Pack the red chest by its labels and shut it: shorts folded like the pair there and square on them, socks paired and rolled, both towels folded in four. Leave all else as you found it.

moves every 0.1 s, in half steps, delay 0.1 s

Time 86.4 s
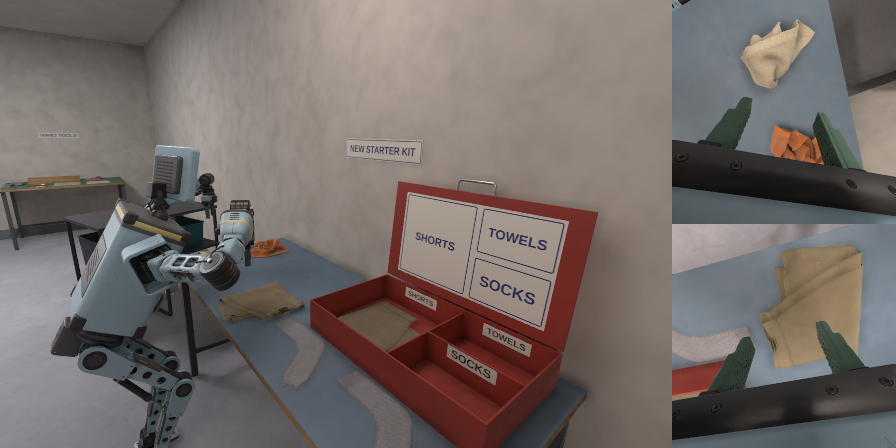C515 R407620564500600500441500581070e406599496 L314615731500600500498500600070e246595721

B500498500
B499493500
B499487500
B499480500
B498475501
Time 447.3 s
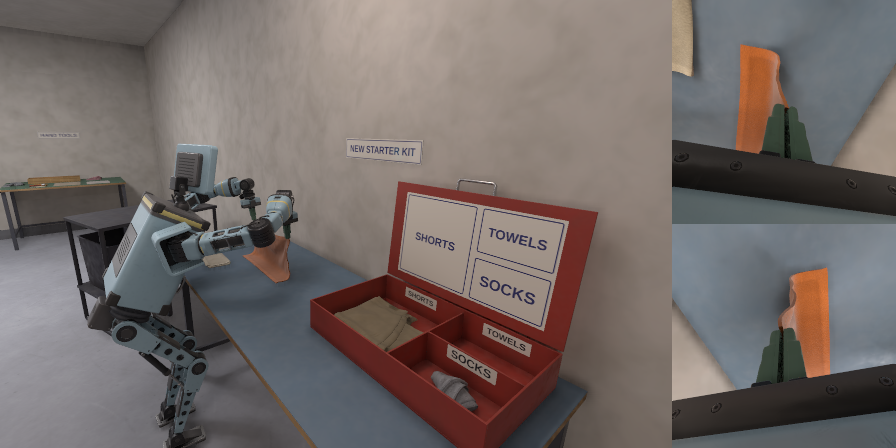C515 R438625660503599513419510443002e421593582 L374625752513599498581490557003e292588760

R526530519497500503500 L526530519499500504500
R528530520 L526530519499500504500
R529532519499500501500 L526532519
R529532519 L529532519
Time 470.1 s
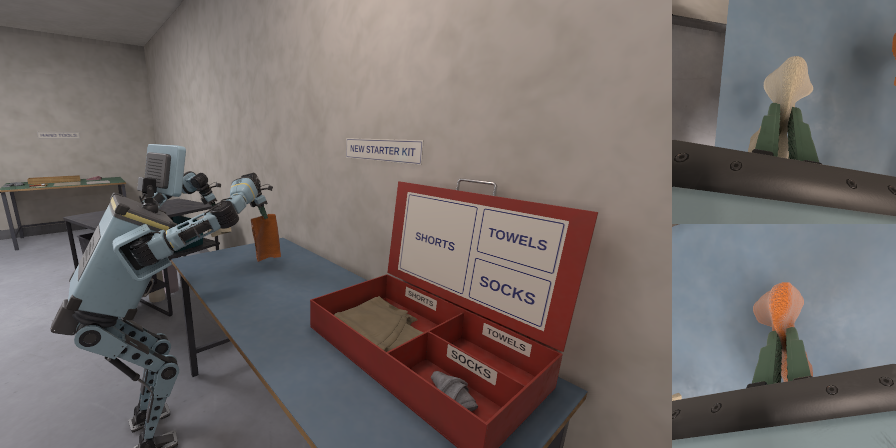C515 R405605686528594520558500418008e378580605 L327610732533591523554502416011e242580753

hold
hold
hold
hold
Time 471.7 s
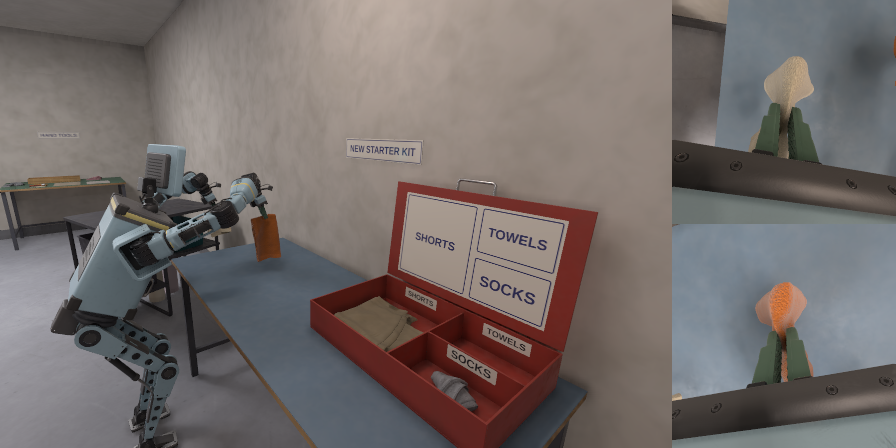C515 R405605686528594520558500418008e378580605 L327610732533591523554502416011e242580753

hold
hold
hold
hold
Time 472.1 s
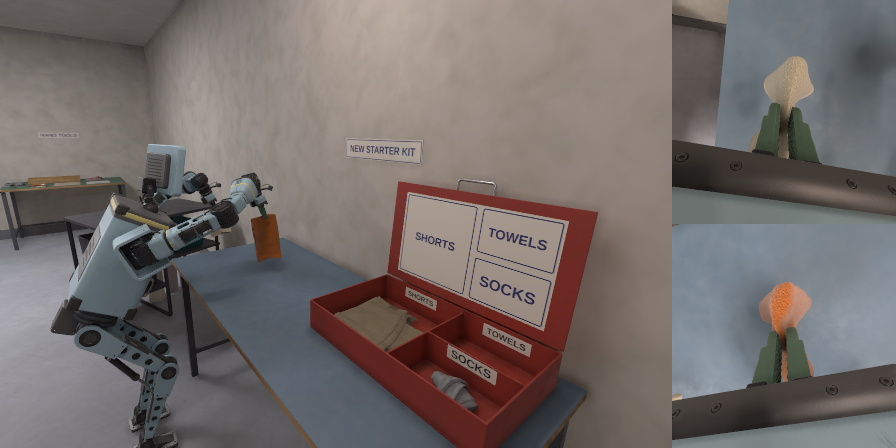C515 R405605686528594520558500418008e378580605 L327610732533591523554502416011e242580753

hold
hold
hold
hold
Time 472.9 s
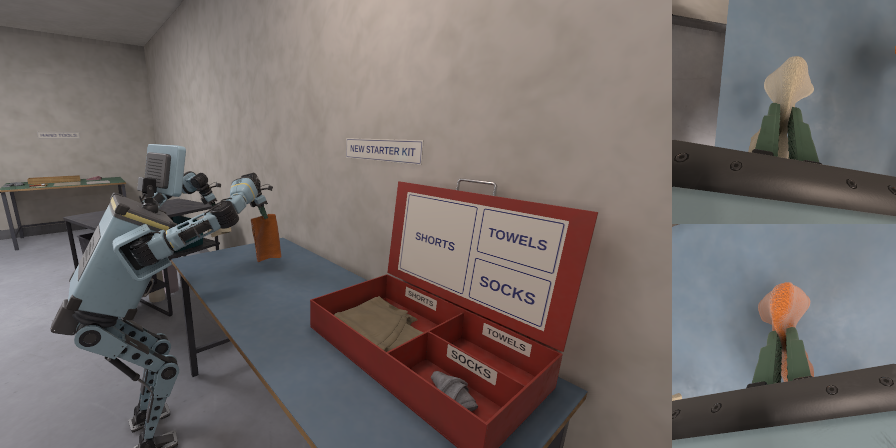C515 R405605686528594520558500418008e378580605 L327610732533591523554502416011e242580753

hold
hold
hold
R501476490501500499500e497482492
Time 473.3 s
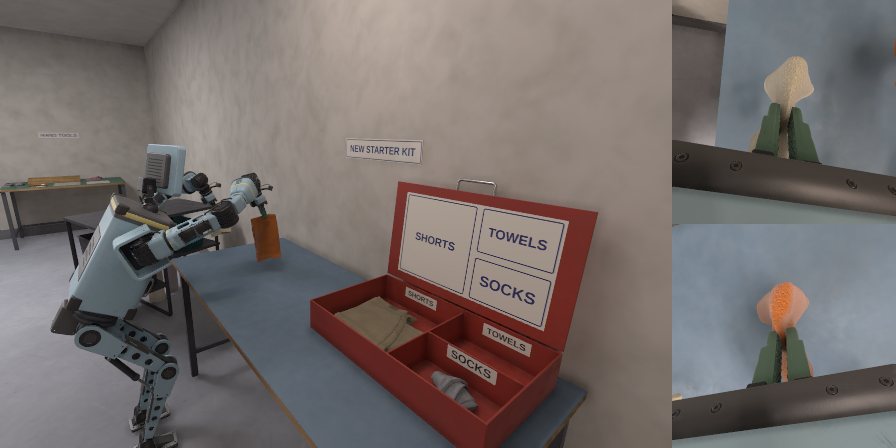C515 R405605686528594520558500418008e378580605 L327610732533591523554502416011e242580753

R505454480e494472486
R506446476501500499500
R508448477501500499500
R508446477501500496500
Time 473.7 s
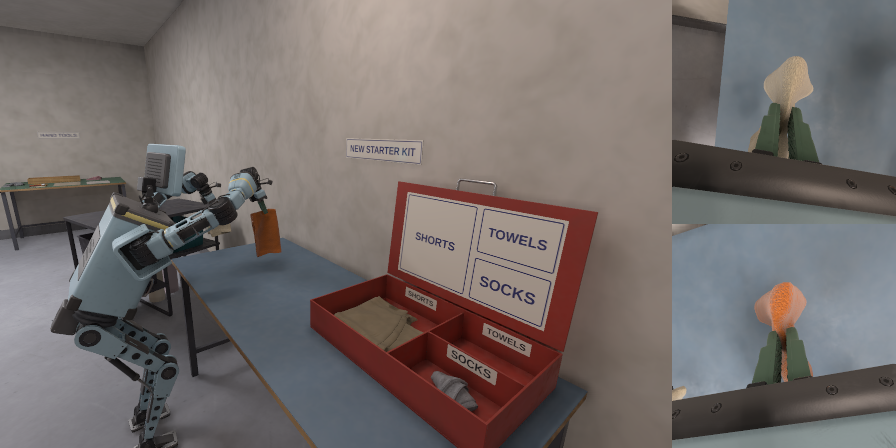C515 R406597683529594521558500418008e377576603 L327610732533591523554502416011e242579753

R506450479
R504470487
hold
hold
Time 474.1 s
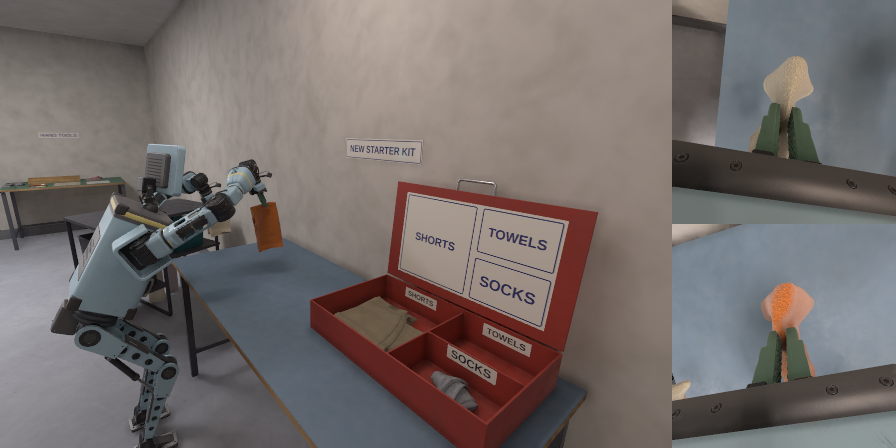C515 R407588679530593521558500418008e375572601 L327610732533591523554502416011e242579753

hold
hold
hold
hold
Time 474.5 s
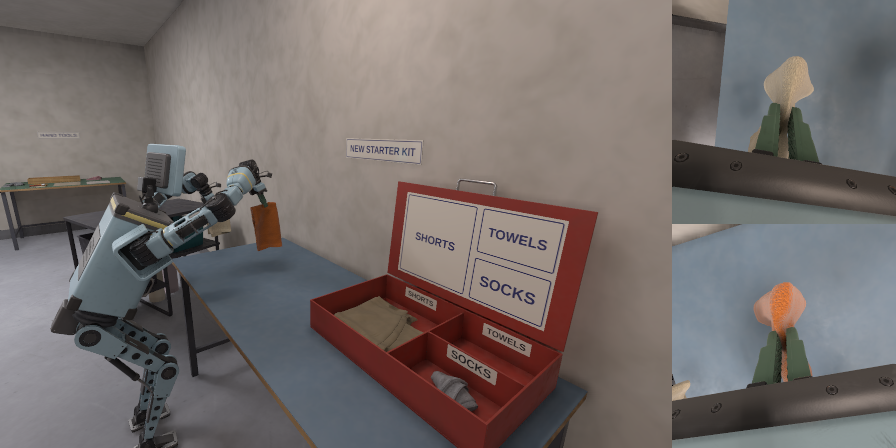C515 R408588679530593521558500418008e375572601 L327610732533591523554502416011e242580753

hold
hold
hold
B500499500
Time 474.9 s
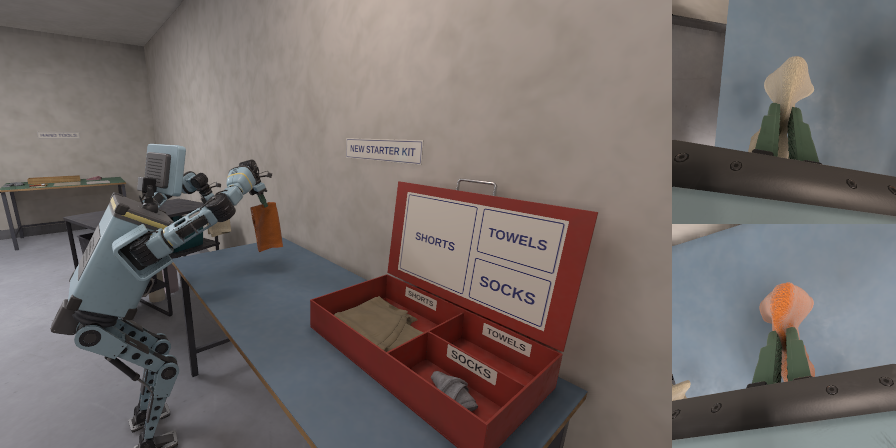C515 R408588679530593521558500418008e375572601 L327610732533591523554502416011e242579753

B501497500
B501496500
R501500499 B501495500
B501493500
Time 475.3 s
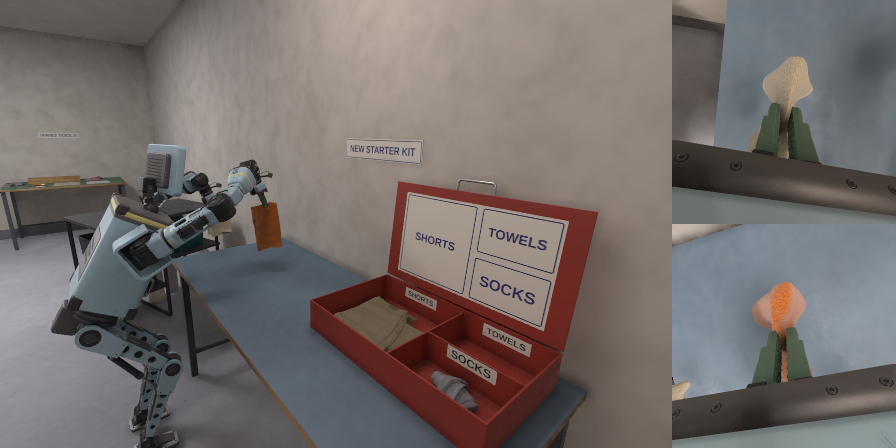C515 R409588678530593521558500418008e376572600 L328610731533591523554502416011e243579752

B501492500
B501491500
B501489500
B501487500
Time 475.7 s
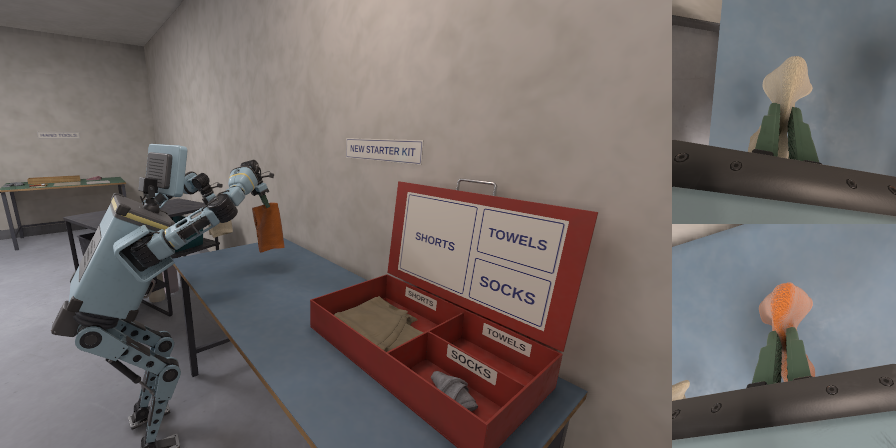C515 R411588675530593521558500418008e378572598 L330610728533591523554502416011e245580750

B502486500
B502485500
B502484500
B502483500
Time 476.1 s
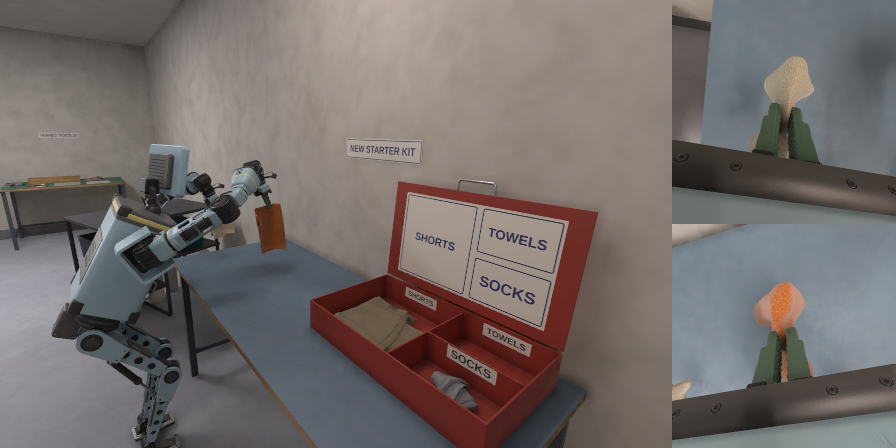C515 R415588671530593521558500418008e382572593 L334610724533591523554502416011e249579745

B502481500
B503480500
B503479499
B503477499
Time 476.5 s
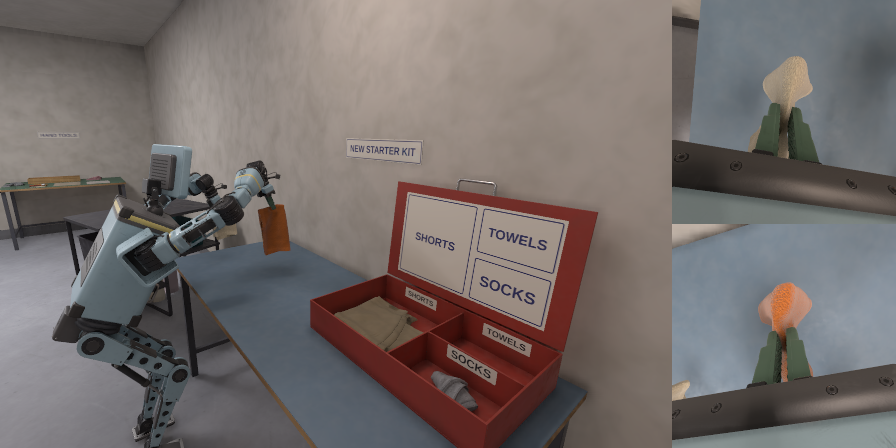C515 R421588664530593521558500418008e388572587 L340610717534591523554502416011e255580739

B503476500
B503475500
B503474500
B503473500
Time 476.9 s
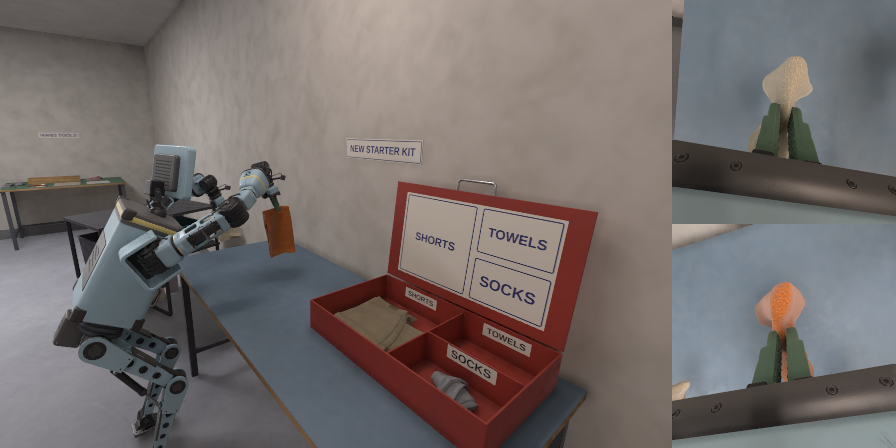C515 R428588656530593521558500418008e395572579 L348610709534591523554502416011e262580731

B504472500
B504471500
B504470500
B504469500
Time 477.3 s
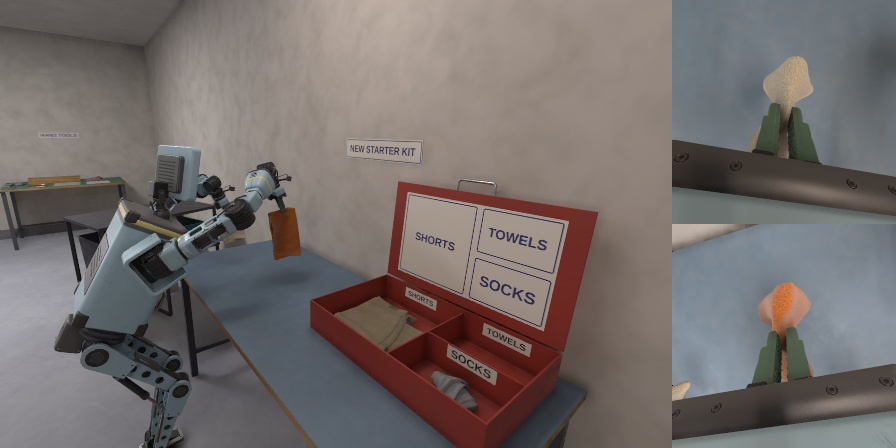C515 R436588648530593521558500418008e404572570 L355610701534591523554502416011e270579722

B504468500
B504467500
B504467499
B504466499
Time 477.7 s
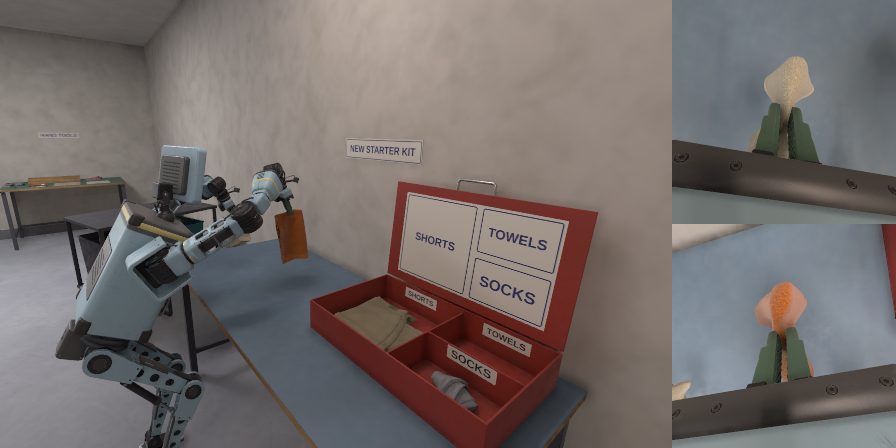C515 R447588636530593521558500418008e413572559 L366610689533591523554502416011e280580712

B504465500
B504464500
B505464500
B505463500
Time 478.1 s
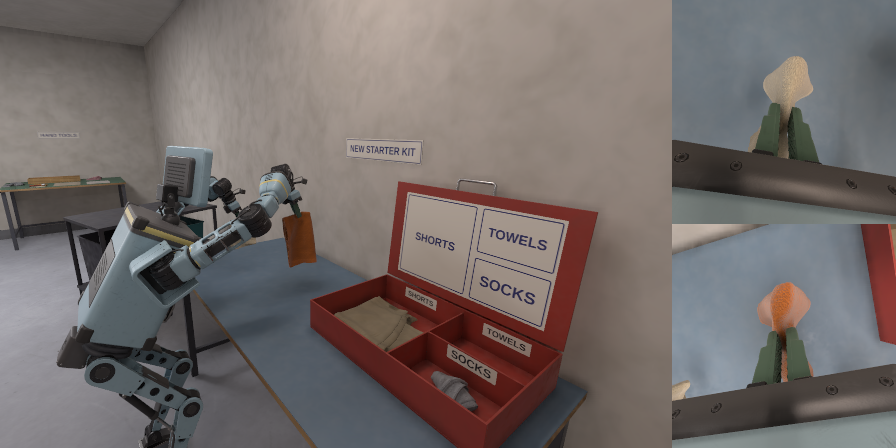C515 R457588624530593521557500418008e423572548 L377610677534591523554502416011e291580700

B505462500
B505461500
B505461500
B504461499
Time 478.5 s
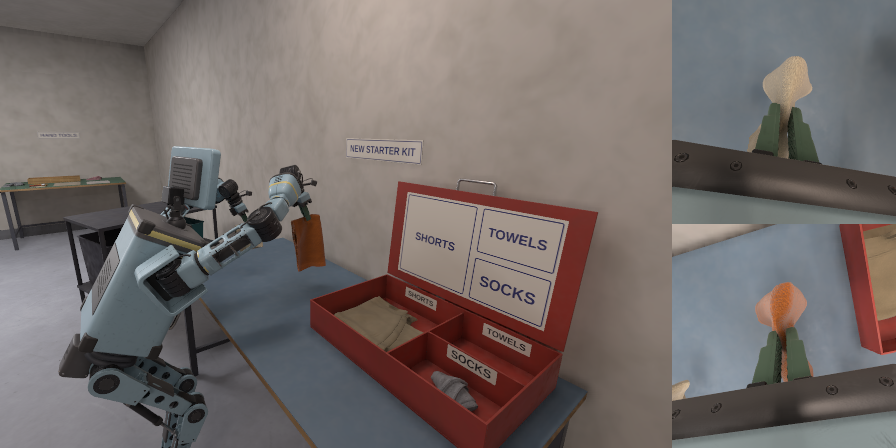C515 R469588611530593521558500418008e435572535 L388610665534591523554502416011e302580688

B504461499
B505461500
B506460500
B505460500
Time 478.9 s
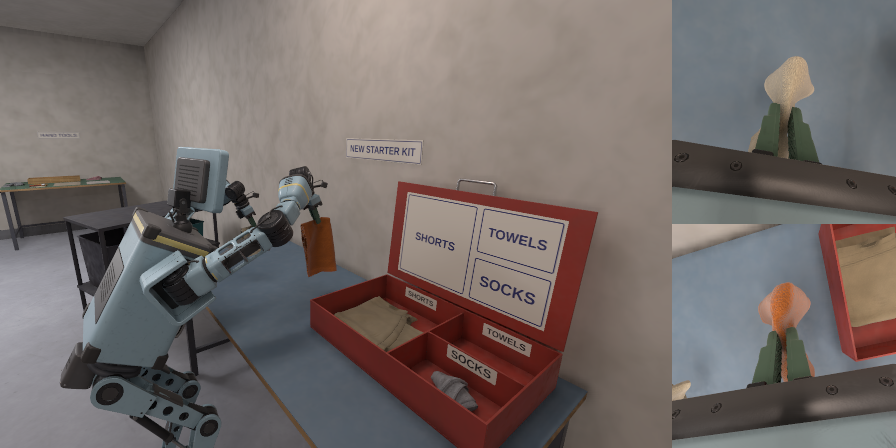C515 R481588598531593521557500418008e447572522 L400610651534591523554502416011e314579675

B505459500
B505459500
B505460500
B505460499
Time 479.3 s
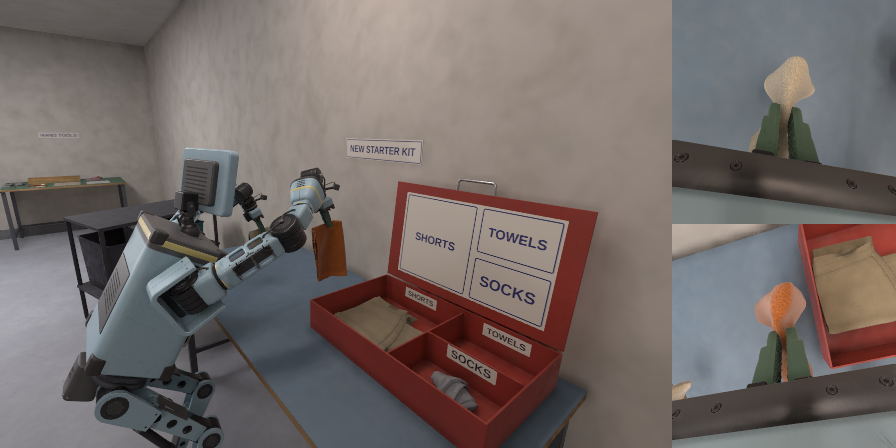C515 R493588584530593521557500418008e459572508 L413610638534591523554502416011e326579661

B505459499
B505459500
B505460500
B505460500
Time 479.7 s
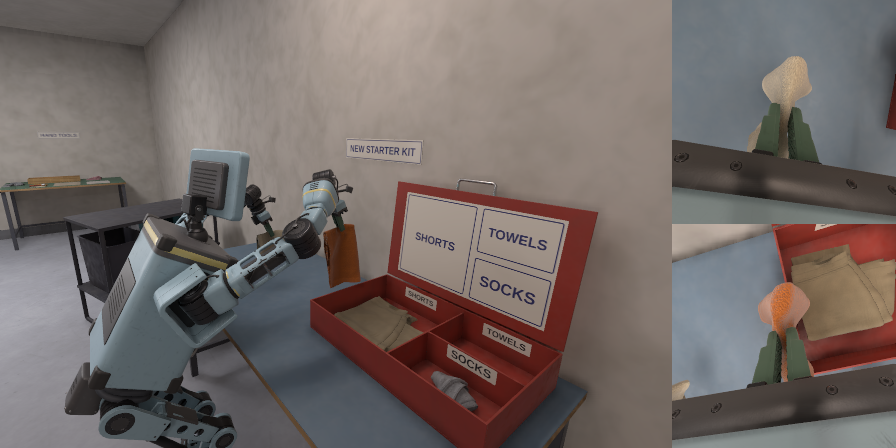C515 R505588570530593521557500418008e471572495 L425610624534591523554502416011e338580648

B505460500
B505460500
B505461500
B505461500
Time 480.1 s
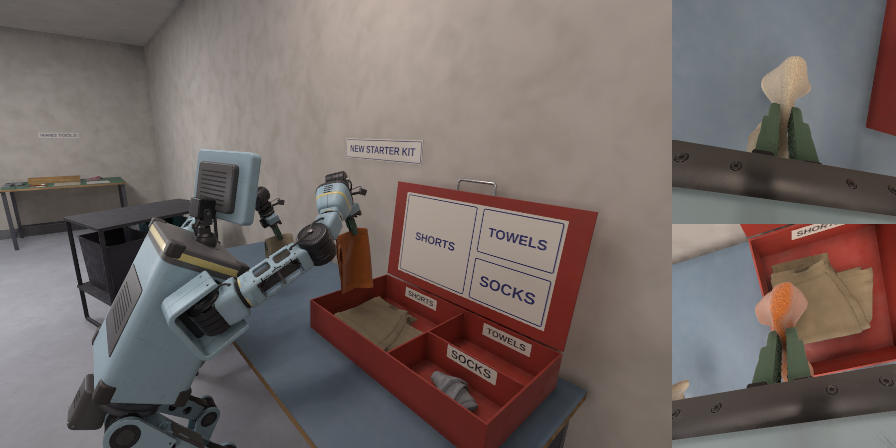C515 R517588557530593521557500418008e483572481 L437610611534591523554502416011e351580634

B505461499
B505462499
B505463500
B504463500
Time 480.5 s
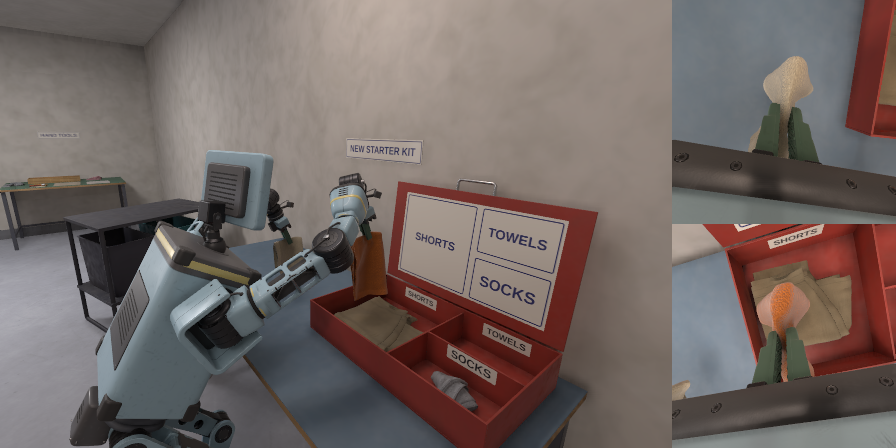C515 R529588544531593521557500418008e495572468 L449610598534591523554502416011e362580621

B504464500
B505464500
B505464500
B504465500
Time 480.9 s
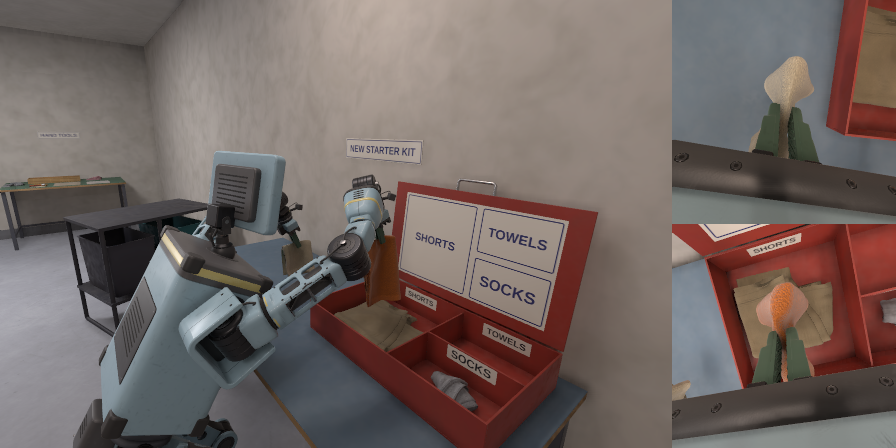C515 R538588534531593521557500418008e505572456 L458610588534591523554502416011e373579609

B504467500
B504468499
B504468499
B504469500
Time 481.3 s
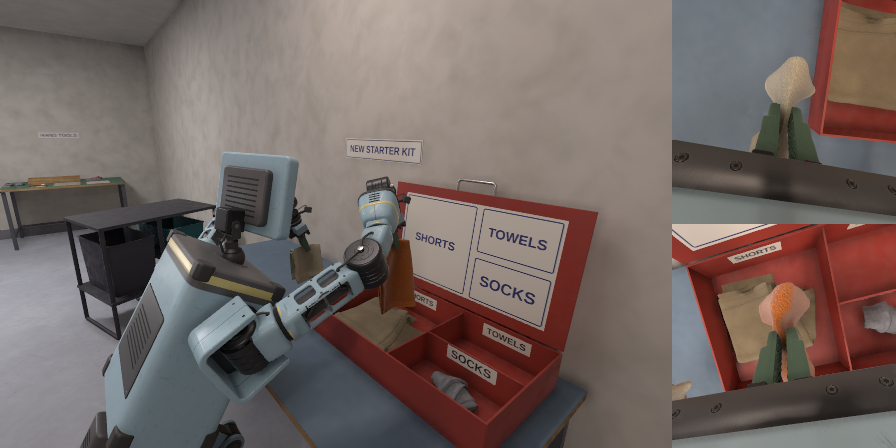C515 R550588521531593521557500418008e516572445 L469610575534591523553502416011e383579598

B504470500
B504470500
B503472500
B503473500
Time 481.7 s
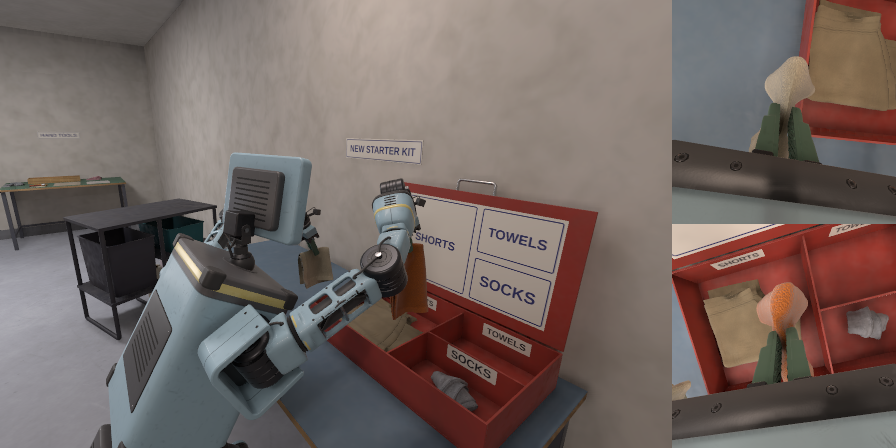C515 R559588511531593521557500418008e525572435 L479610565534591523553502416011e393579588

B503474500
B503475500
B503476500
B503477500
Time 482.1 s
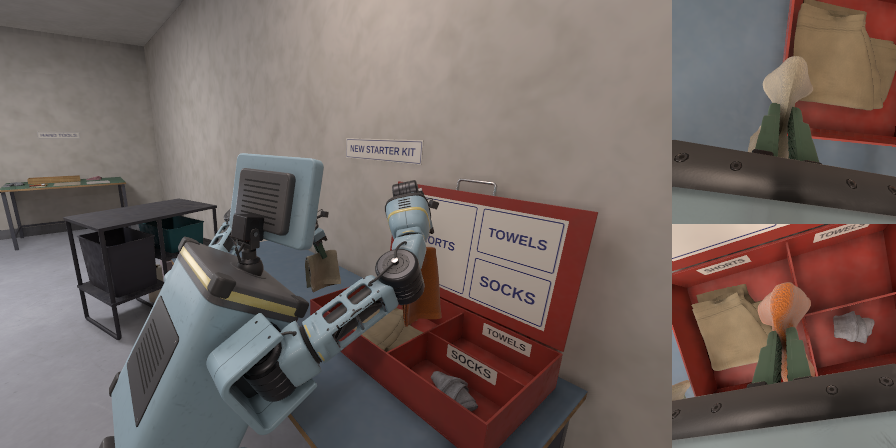C515 R566588502531593521557500418008e532572426 L486610556534591523553502415011e400579579

B503479500
B503480499
B502481499
B502482500
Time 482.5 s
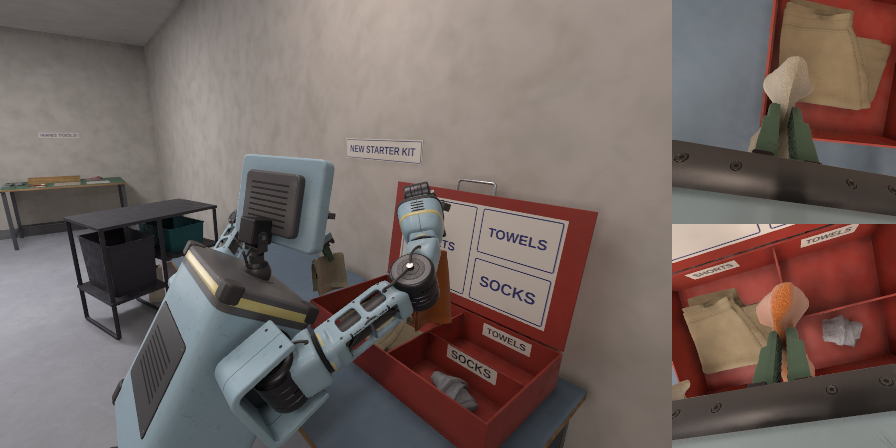C515 R572588496531593521557500418008e539572419 L492610550534591523553502415011e407579572

B502484500
B502485500
B502486500
B502488500
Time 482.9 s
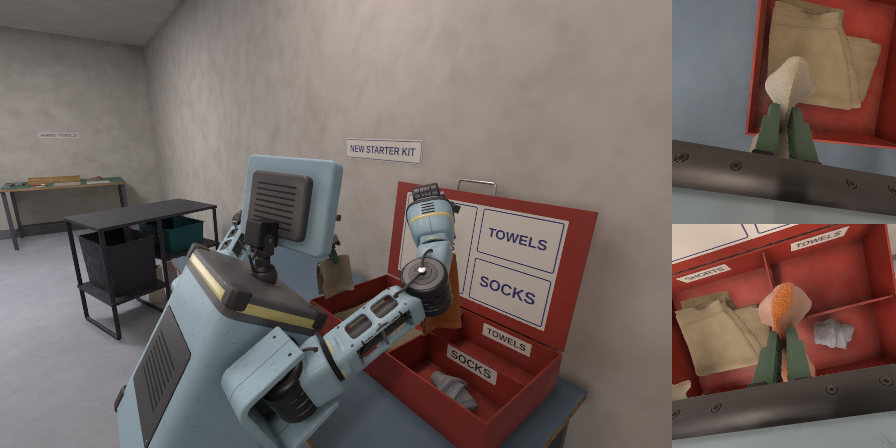C515 R578588490531593521557500418008e544572413 L497610544534591523553502415011e412579566

B501489500
B501491500
B501492500
B501493500
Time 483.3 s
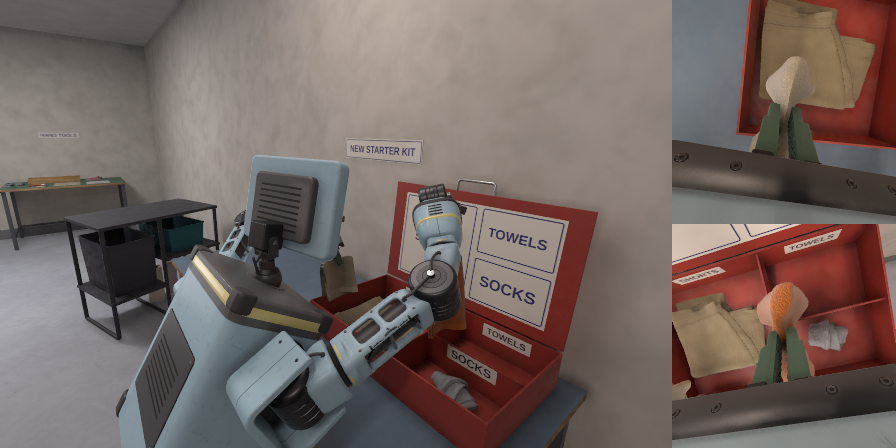C515 R580588486531593521557500418008e547572409 L500610541534591523553502415011e415579563

B501494500
B500496500
hold
B500499500
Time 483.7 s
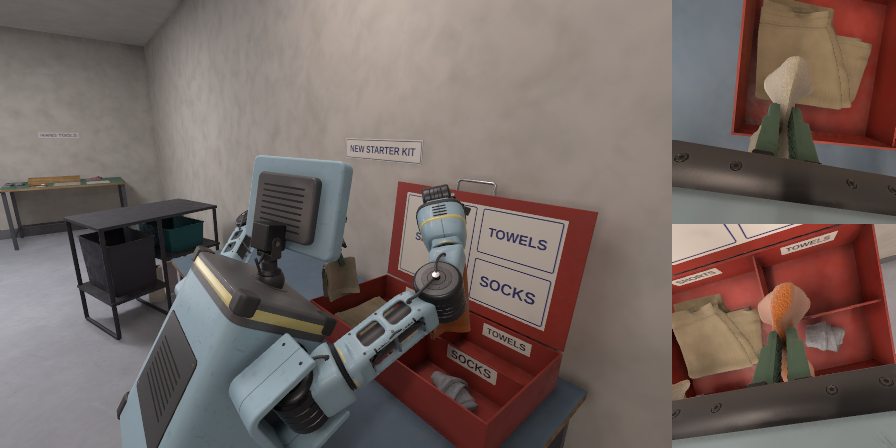C515 R582588484531593521557500418008e549572407 L502610539534591523553502415011e417579561

hold
hold
hold
hold
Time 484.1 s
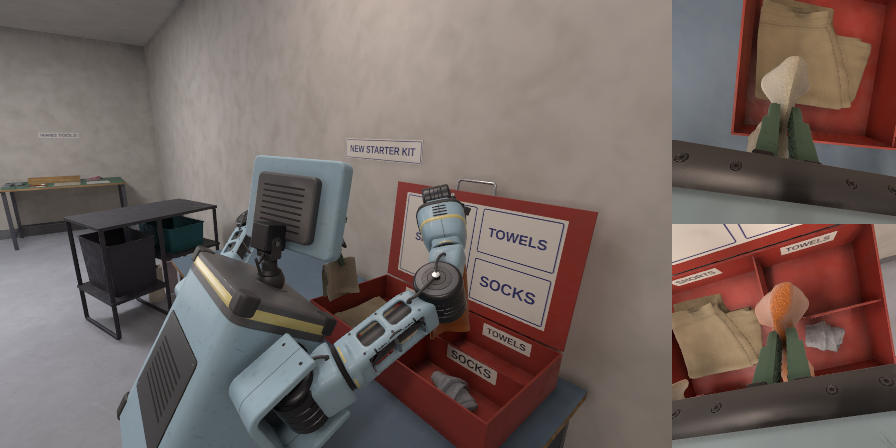C515 R582588484531593521557500418008e549572407 L502610539534591523553502415011e417580561

hold
hold
hold
hold
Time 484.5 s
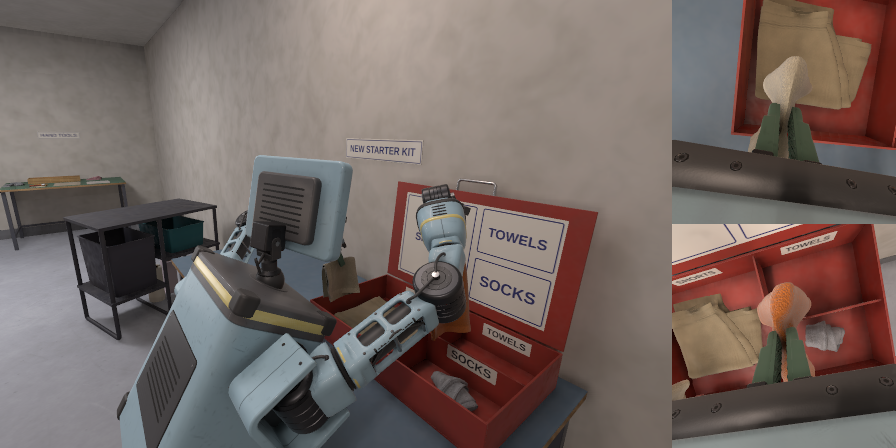C515 R582588484531593521557500418008e549572407 L502610539534591523553502415011e417579561

hold
hold
hold
hold
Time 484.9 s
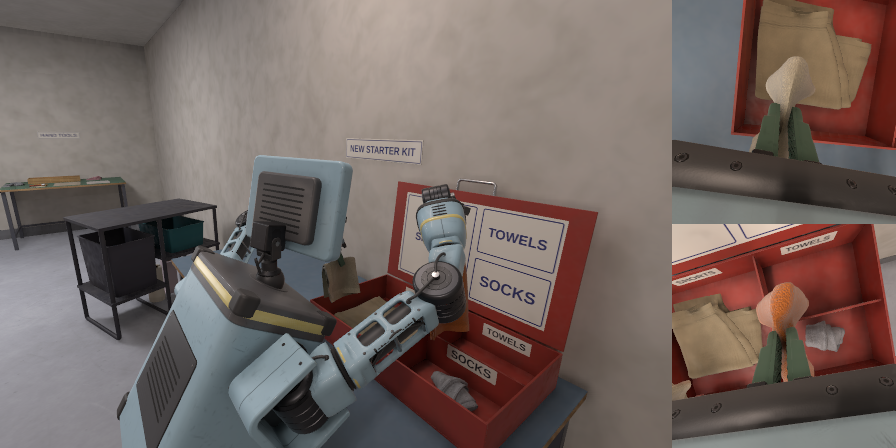C515 R582588484531593521557500418008e549572407 L502610539534591523553502415011e417579561

hold
hold
hold
hold
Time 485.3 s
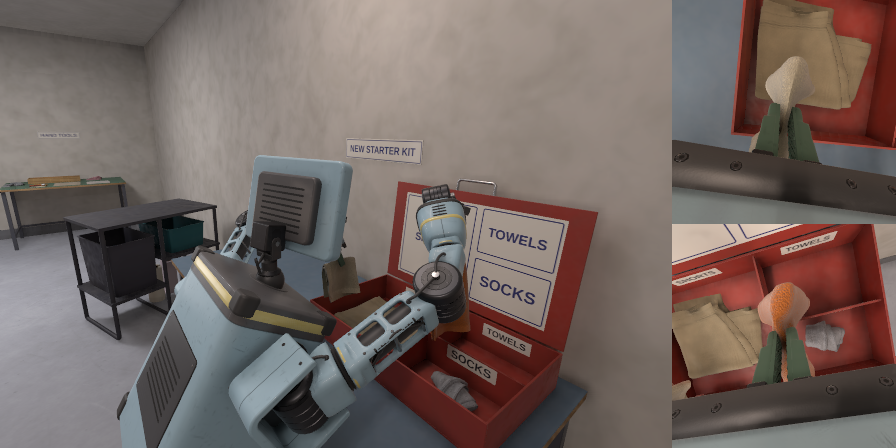C515 R582588484531593521557500418008e549572407 L502610539534591523553502415011e417579561

hold
hold
hold
hold
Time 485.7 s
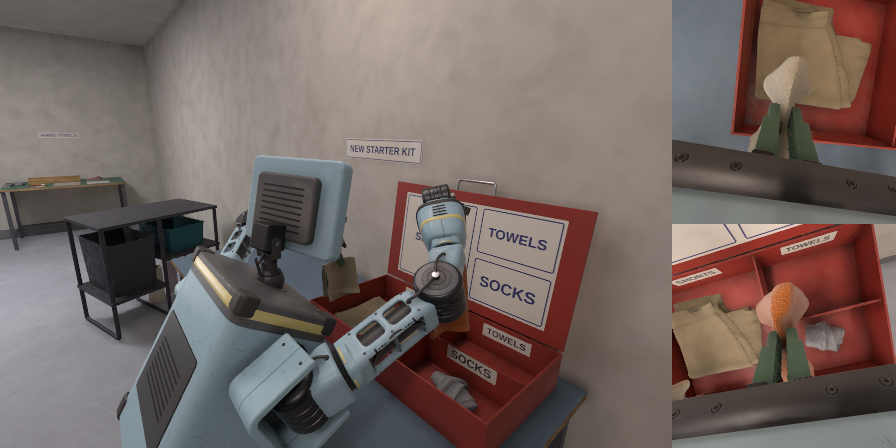C515 R582588484531593521557500418008e549572407 L502610539534591523553502415011e417579561

hold
hold
hold
hold
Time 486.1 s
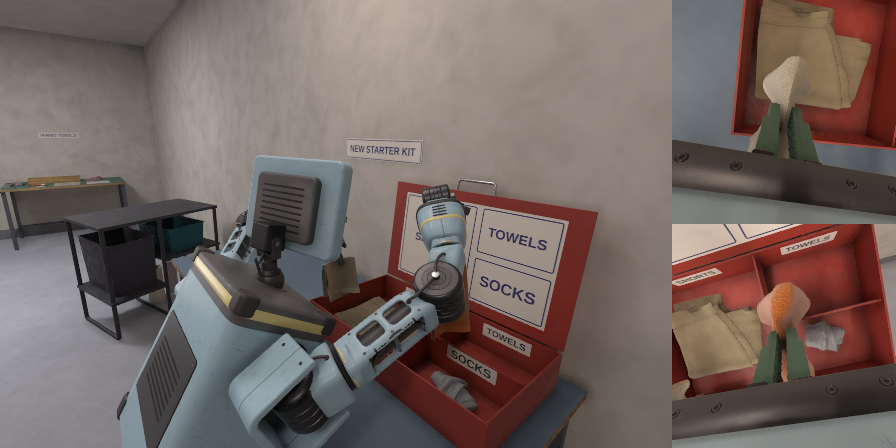C515 R582588484531593521557500418008e549572407 L502610539534591523553502415011e417579561

hold
hold
hold
hold
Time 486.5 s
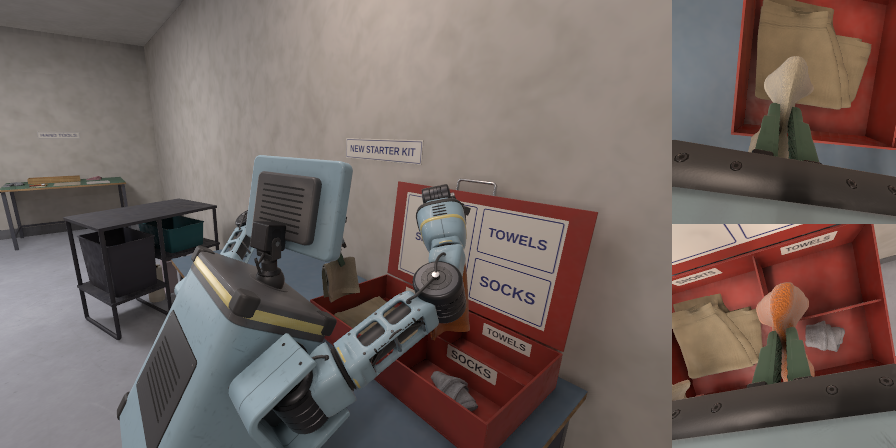C515 R582588484531593521557500418008e549572407 L502610539534591523553502415011e417579561

hold
B501499500
B506494501
B515487502
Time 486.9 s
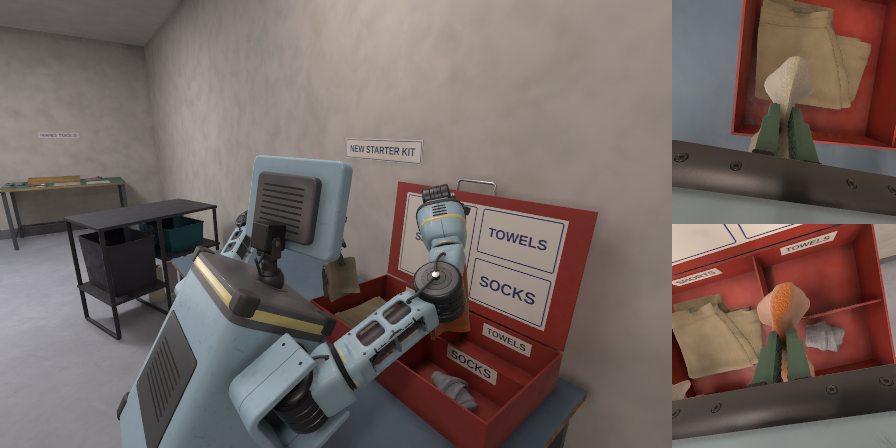C515 R582588484531593521557499418008e549572407 L502610539534591523553502415011e417579561

B522480503
B523479503
B518484503
B509492501
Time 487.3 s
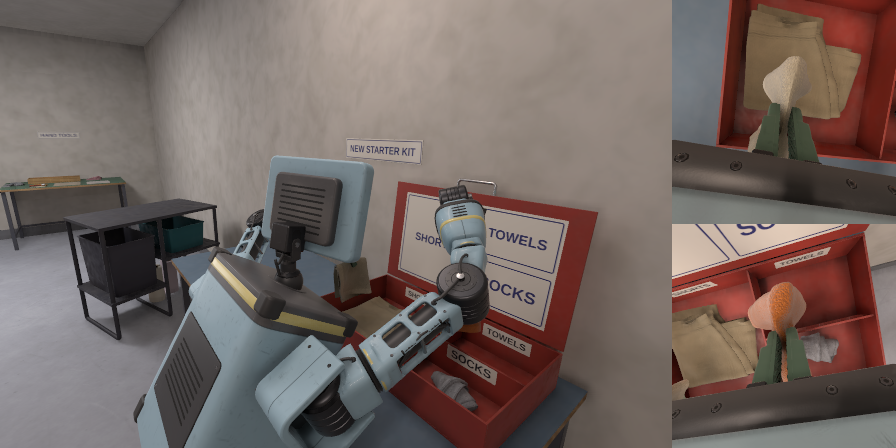C515 R595588484530593521558500418008e560572406 L515610537533591523554502416011e427580559

hold
hold
hold
hold
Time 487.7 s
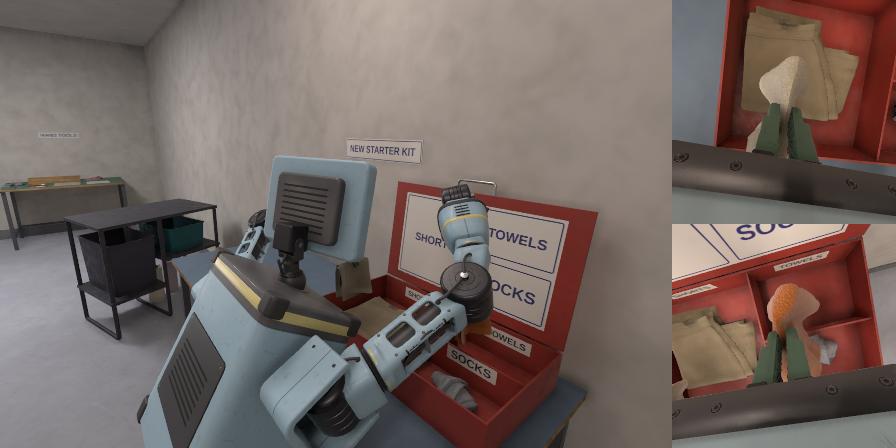C515 R595587484531593521558499418008e563572406 L514610538534591523554502416011e430579559

hold
hold
hold
hold
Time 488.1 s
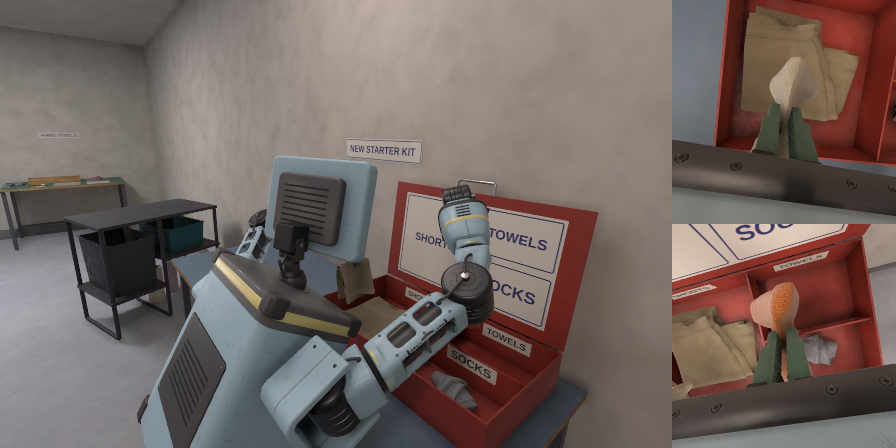C515 R595588484530593521558500418008e563572406 L515610537533591523554502416011e430579559

hold
hold
hold
hold
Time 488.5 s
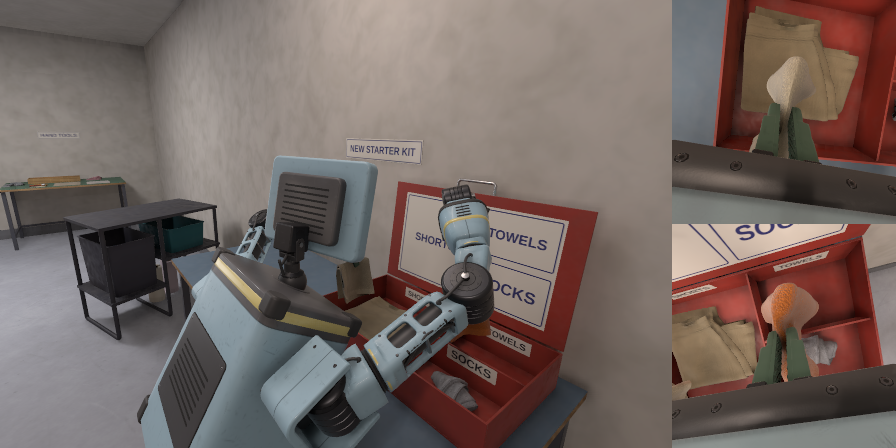C515 R596588484530593521558500418008e563572406 L515610537533591523554502416011e430579559

hold
hold
hold
hold
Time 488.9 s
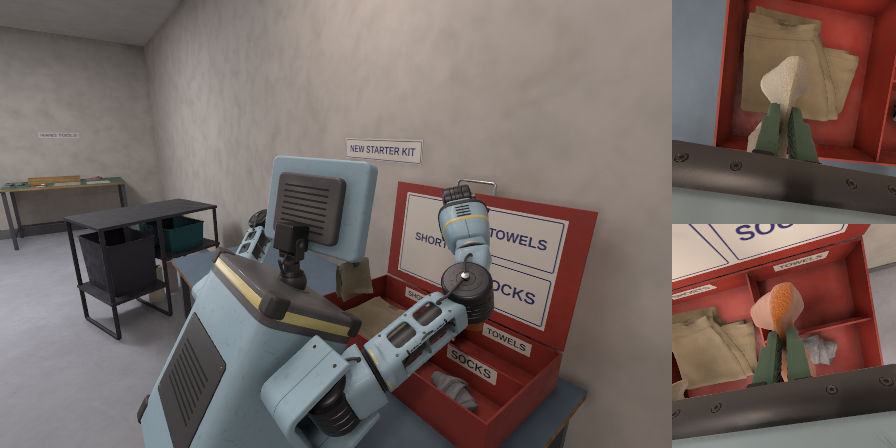C515 R596588484530593521558500418008e563572406 L515610537533591523554502416011e430579559

R509502514501500499500
R517504526503500497500
R520504532501500496500
R520502532501500496500
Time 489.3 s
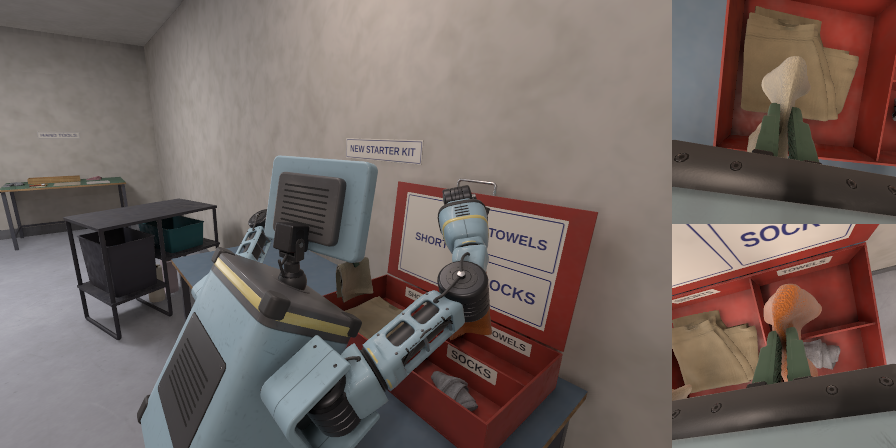C515 R598589488531592522558500418008e562572409 L515610537533591523554502416011e430579559

R520504532504500496500
R521504530
R521502530503500497500
R518504530501500496500
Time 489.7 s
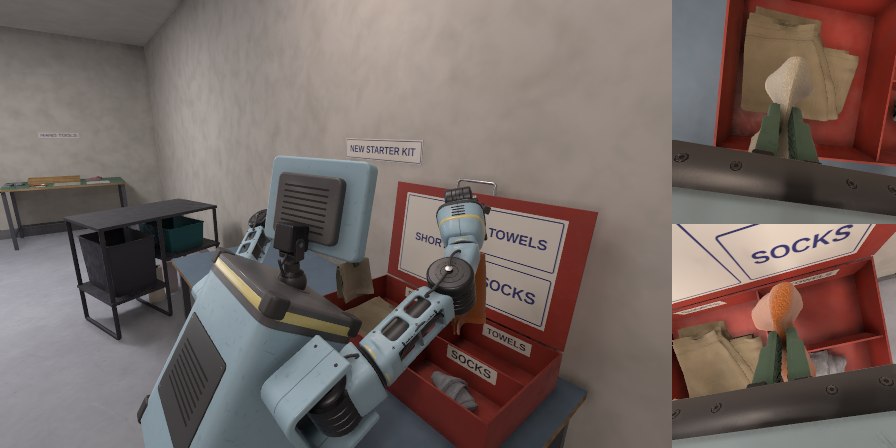C515 R602589494533591523558500418008e558573417 L515610537533591523554502416011e430579559

R515510525
R511514518
R509516514
R508518515
